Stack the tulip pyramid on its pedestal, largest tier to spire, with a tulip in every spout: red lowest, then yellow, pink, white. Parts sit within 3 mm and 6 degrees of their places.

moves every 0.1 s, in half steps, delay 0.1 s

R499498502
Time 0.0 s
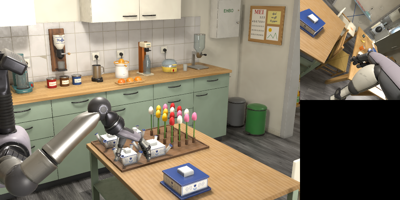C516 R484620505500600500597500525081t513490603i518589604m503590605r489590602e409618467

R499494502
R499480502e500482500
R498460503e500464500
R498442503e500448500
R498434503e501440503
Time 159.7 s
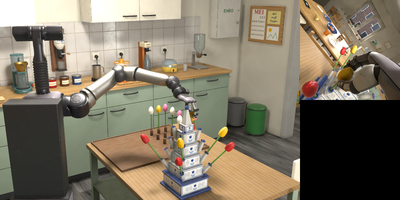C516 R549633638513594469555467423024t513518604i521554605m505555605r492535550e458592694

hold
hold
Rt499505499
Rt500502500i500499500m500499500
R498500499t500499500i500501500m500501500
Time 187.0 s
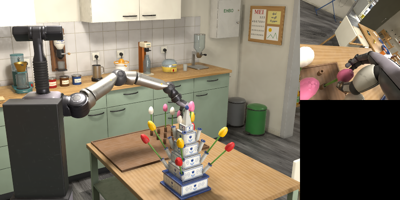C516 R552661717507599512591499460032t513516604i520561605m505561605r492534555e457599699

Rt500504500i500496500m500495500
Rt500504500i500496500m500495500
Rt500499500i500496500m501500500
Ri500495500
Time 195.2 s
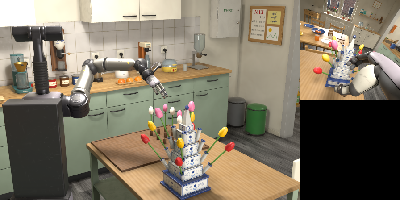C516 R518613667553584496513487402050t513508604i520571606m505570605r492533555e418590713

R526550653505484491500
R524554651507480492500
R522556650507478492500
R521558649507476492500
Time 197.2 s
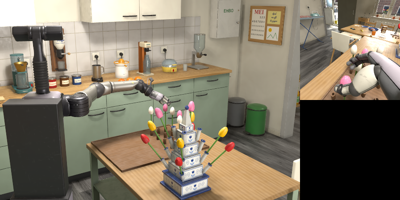C516 R524654765555572542562498422050t513508604i520571606m505570605r492533555e423621720

hold
hold
hold
R498496496
hold
hold
R498498496
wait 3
R497512498t499505500i500495500m501495500
R497526498
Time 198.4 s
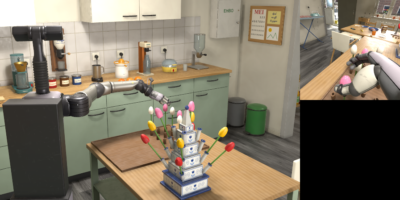C516 R524654765554572542563498422050t513508605i520571606m505570605r492533555e423621720

R497534498t500505500m500495500
R497536498t500504500i500495500m500495500
R497530498502500501500t500504500i500495500m500495500
R497522498t500504500i500495500m500495500
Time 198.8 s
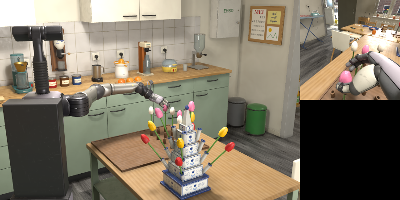C516 R523659765554572542563498422038t513514605i520564606m505563605r492533555e423624720

R497512498t500504500i500494500m500495500
Rt500504500i500494500m500495500
Rt500504500i500494500m500495500
Rt500502500i500494500m500497500
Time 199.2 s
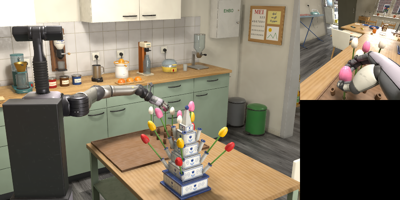C516 R523662765554572543563499422028t513517605i520557606m505558606r492533555e423625720

Rt500499500i500494500m500500499
R499498497t500504499i500498499m500498499
Rt500508499i500498499m500496499r500501498
Rt500507499i500499499m500497500r500500498
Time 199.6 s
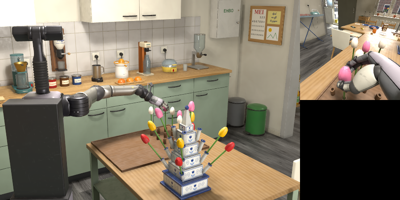C516 R523662764554572543563499422026t513517605i520555606m505557605r492533555e423625720

Rr500500497
Ri499497499m500497499
R498486499
R497464498r500501499
R497430498e498470503
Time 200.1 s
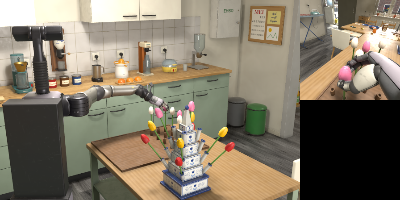C516 R523661765554573543563499422025t513518605i520555605m506556605r492534552e423624720

R495396497499500502500
R496366491501502503500r499500499
R500346481501504505500t501506499
R504338463500506507500
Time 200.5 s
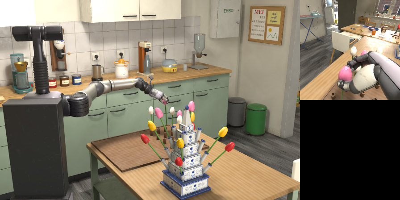C516 R523648764554573542563499422025t513518605i520555605m506556605r492535551e423618720

R510336443501506510500
R518346422503508511500
R527360400503510511500t500507499r500501499e523418469
R536380380502514513500e530426465
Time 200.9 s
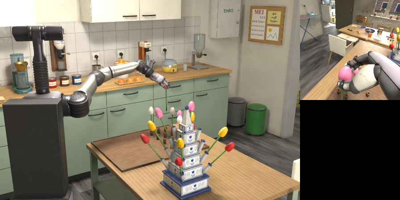C516 R525619755551576541559504420025t513518605i520555605m506556605r491534551e426598715

R546402364502516513500m500496499
R552426354501516514500
R555446344501518514500
R554464346501520514500
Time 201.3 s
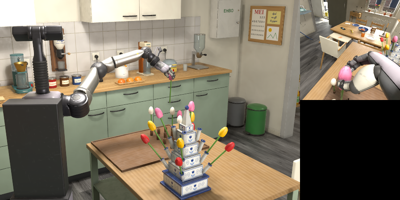C516 R533604733548579537552509415025t513518605i520555605m506556605r491535550e432587709

R547478358501518514500
R539488379500516512500
R528496405499514509500
R518498434499510506500
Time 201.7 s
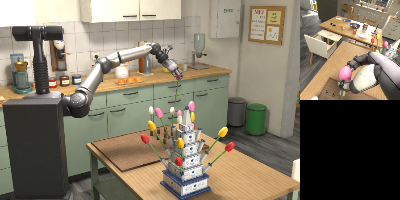C516 R541600711545583533542513410025t513518605i520555605m506556605r491535550e439582702

hold
R502498485
hold
hold
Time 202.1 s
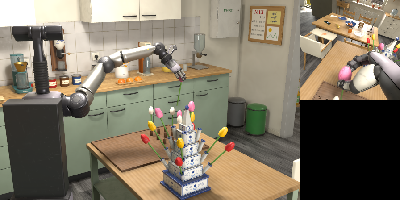C516 R543601705545584531539513409025t513518605i520555605m506556605r491535550e441581700

hold
B497498500
B487493500
B474487500
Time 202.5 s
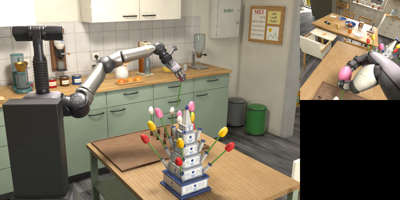C516 R543600704545584531539513409025t513518605i520555605m506556605r491535550e442581698

B463480500
B454475500
B449473501
B449473501
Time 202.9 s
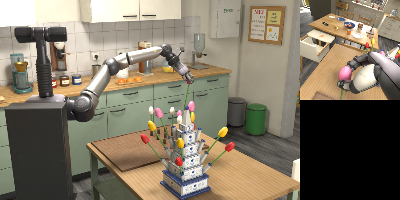C516 R555601683545584531539513409025t513518605i520555605m506556605r491535550e453581679

B453475500
B460479500
B471485500
B483491500
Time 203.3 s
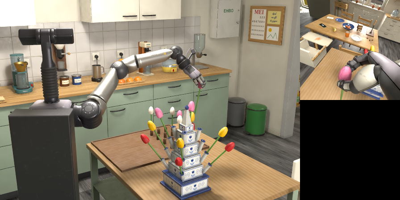C516 R564601667545584532539513409025t513518605i520555605m506556605r491535550e460581665

hold
hold
hold
hold
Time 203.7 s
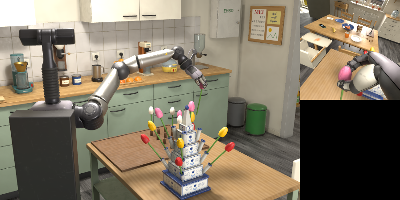C516 R564600666545584531539513409025t513518605i520555605m506556605r491535550e463581661

hold
hold
hold
hold
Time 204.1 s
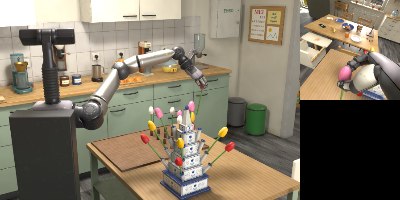C516 R565601665545584531539513409025t513518605i520555605m506556605r491535550e463581661

hold
hold
hold
R504498477499504502500
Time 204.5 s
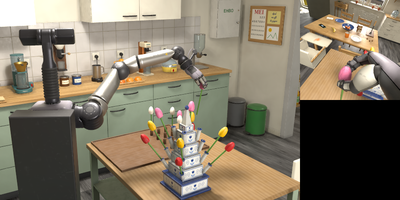C516 R565600665545584531539513409025t513518605i520555605m506556605r491535550e463581661

R510500452500506504500
R521500417500512507500
R527502388499516509500
R529504364497520512500
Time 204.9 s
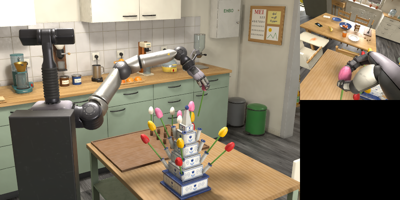C516 R567601657544585529535514407025t513518605i520555605m506556605r491535550e465581659

R530506348496524514500
R527508337495526513500
R523508332495526513500
R516506333495524513500
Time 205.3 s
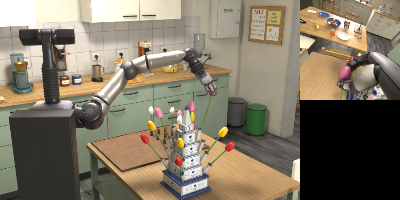C516 R573602629540589521519514403025t513518605i520555605m506556605r491535550e476578647

R509504336495524513500e556506429
R503504346494522510500e550508432
R498504362494520510500e542510437
R493504387496516507500e532506447
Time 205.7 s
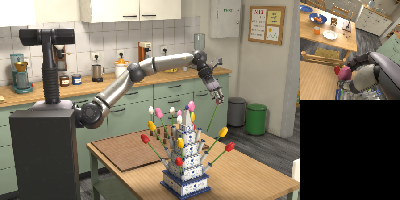C516 R574603605537592514508513401025t513518605i520555605m506556605r491535550e482579638

R491502413497512505500
R491502444496508502500
R494500471
R495500488
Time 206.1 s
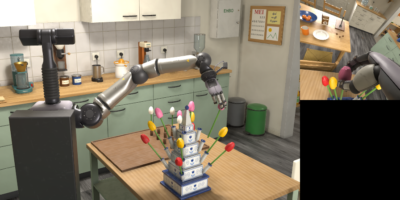C516 R574604591534593511501511401025t513518605i520555605m506556605r491535550e486579631

hold
hold
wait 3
R495500504
hold
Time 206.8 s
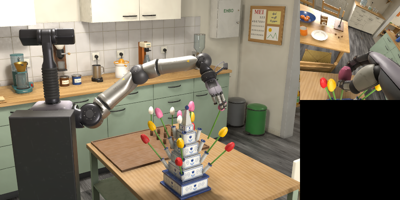C516 R574604590534593510500510401025t513518605i520555605m506556605r491535550e486579631

hold
hold
hold
R493502503501500503500
R490506506501500505500
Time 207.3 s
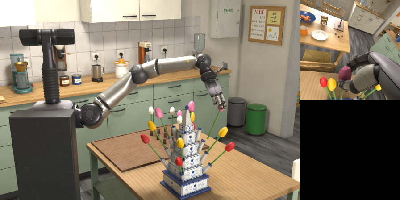C516 R573604591534593510500510401025t513518605i520555605m506556605r491535550e486579631

R487508506502500508500
R486510508
R485516505501500505500
R485524505
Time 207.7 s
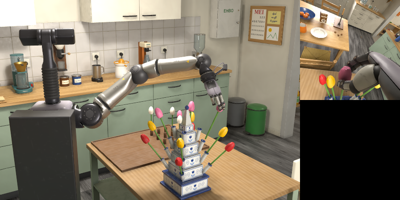C516 R572606592531594511500511401025t513518605i520555605m506556605r491535550e486579632

R483532506
R483538506
R480540507
R481538505
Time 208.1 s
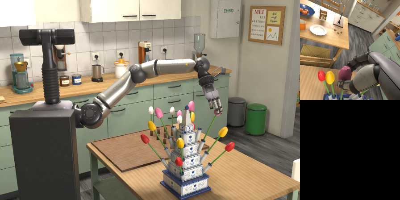C516 R569611593530595511500512401025t513518605i520555605m506556605r491535550e484579636

R484532504
R486526504
R489516503
hold
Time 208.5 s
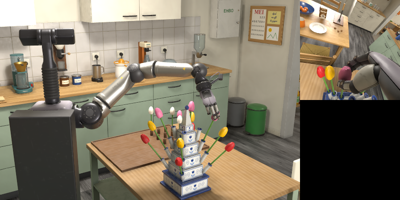C516 R567617593530595511500512401025t513518605i520555605m506556605r491535550e482579639

hold
hold
Rt499507499i500498500m499496498
hold
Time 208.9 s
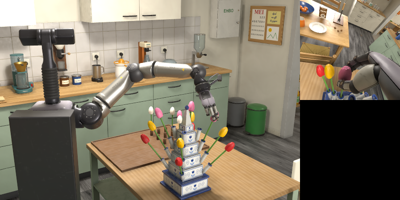C516 R567617593530595511500511401025t513518605i520555605m506556605r491535550e482579640

Rt499503500i500499500m500498500
R499500502t500499500i500500499m501500501
R500498500t500498500i500501500m501502501
Rt500497500i500503500m500503500
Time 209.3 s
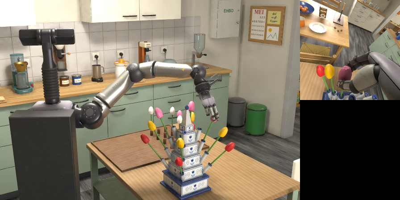C516 R567617593530595511500511401027t513517605i520556605m506557606r491535550e482579639

R503486499t500497499i500504500m500504499
R508468498t500493500i500510500m500509500r500499501
R513454498t500492500i500513500m500512500r500499503
R512448503t500494500r500499504
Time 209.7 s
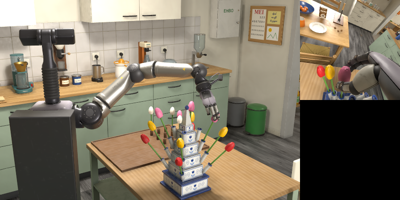C516 R568615593530595511500512401038t513512605i520562605m506563606r491535550e483579637

R507450532r500499504
R494456578499498497500
R485466624500496493500t499500500
R478480654501494491500
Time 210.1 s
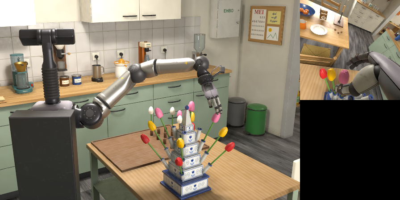C516 R569607599530595511500512401050t513508605i520571605m506571606r491534555e482579639

R480494667500490488500r500500501
R483506666502488489500e456524578
R485518666503486488500
R488524665504484486500
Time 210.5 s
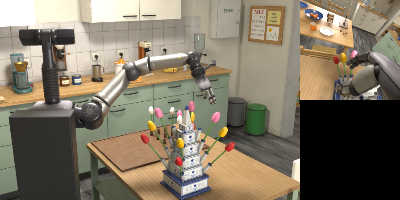C516 R567606623535593512505511401050t512508605i520571605m506571606r491533555e476580649

R488532665502480485500
R487538662503476483500
R484544660503472483500
R483550658503470483500
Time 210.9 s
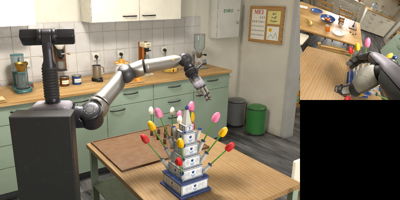C516 R566611650541589517516511402050t512508605i520571605m506571606r491533556e469585660

R480556655503468483500
R479560653503466483500
R474566650503464483500e458550543
R471568648503462483500e460552539
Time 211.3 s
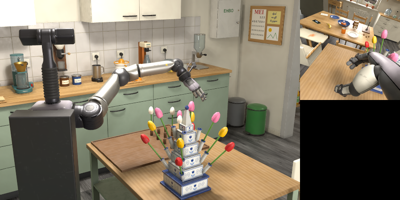C516 R563619676546585526534510407050t512508605i520571605m506571606r491533556e461592668

R464572644502460485500e460554537
R459576641501458487500
R453580637501458487500
R448582632500460488500
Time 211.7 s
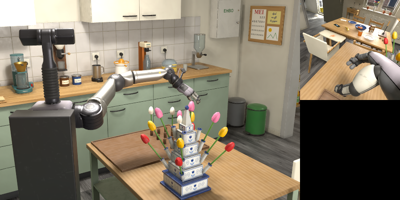C516 R558631701546581537554507416050t512508605i520571605m506571606r491533556e455600674

R444580622500464488500
R441576607499468490500
R444568590500474493500
R449558570500482496500
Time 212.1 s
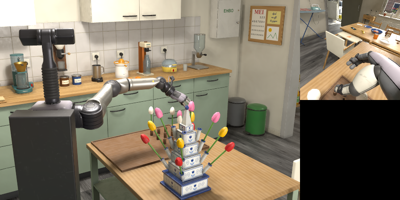C516 R549646724542578546572502431050t512508605i520571605m506571606r491533556e448611679

R461542549
R474526529501494498500
R486514512
hold
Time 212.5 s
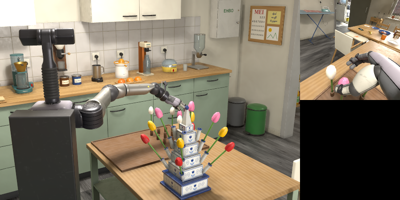C516 R543653732541577549577500436050t512508605i520571605m506571606r491533556e446615680

R497500498500500500500
hold
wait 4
R499496495
hold
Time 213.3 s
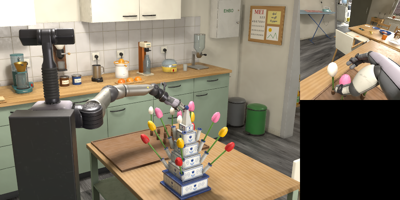C516 R543654732541577549577500436050t512508605i520571605m506571606r491533556e446615680

hold
hold
R498512499t500503500i500497500m500496500
R498526499t500505500i500495500m500495500
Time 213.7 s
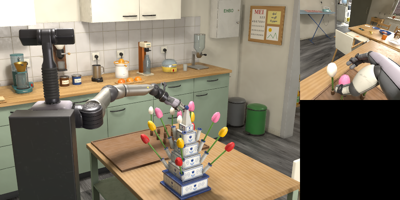C516 R543654732541577549577500436049t512508605i520570605m506570606r491533556e446615680

R499536497m500495500
R499536497t500504500i500495500m500494500
R499530497t500504500i500495500m500494500
R497522498t500504500i500495500m500494500
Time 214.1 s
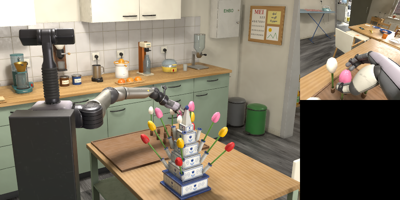C516 R543660732541577549577500436038t512513605i520564605m506563606r491533556e446619680

R497514498t500504500i500494500m500494500
Rt500504500i500495500m500494500
Rt500505500i500494500m500494500
R499498497t500505500i500494500m500494500
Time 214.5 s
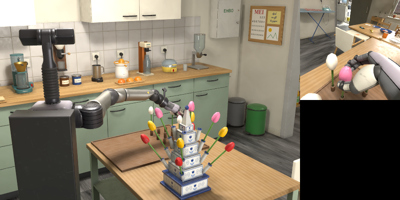C516 R543662732541577549577500436027t513517605i520558606m506557606r491533556e446620680

Rt500500499i500494500m500499499
Rt500499500i500494500
Rt500505499i500499499m499496498
Rt501511499i499499499m499494499r500501498
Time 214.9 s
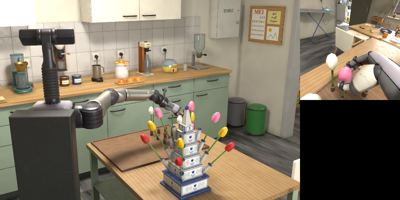C516 R543662732541577549577500436026t512516605i520553606m506555605r491533556e447620680

Rt501509499m500495499r501500497
Rm500496499
R497486498t500506499r500500498
R497464498r500501498
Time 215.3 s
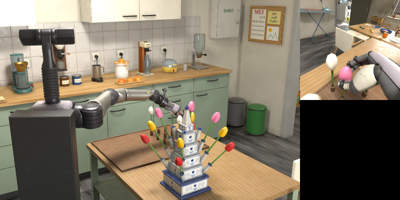C516 R543662732541577549577500436024t513518605i519554605m505555606r492534553e447620680

R497434498
R498402496500502500500e499458497
R498376487503508499500
R497358473504516500500
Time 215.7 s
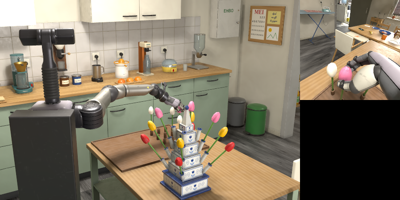C516 R543649732541577549576501435024t513518605i519554605m505555606r492535551e446613679

R497348454505524499500t499507499r500500499
R495348434507530500500
R492354416507534500500
R488364402509538501500t500508498i500497499m500495498
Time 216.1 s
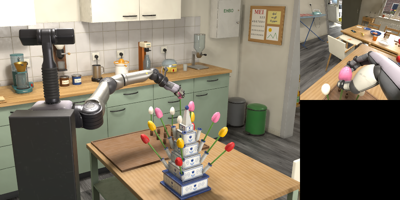C516 R543625723548575545565503424024t512518605i519554605m505555606r492535550e444602677

R482374389509540501500
R479384378509542501500
R475394369511542502500t500508499i500498500r500500499e468454483
R472404363511544502500e471458483
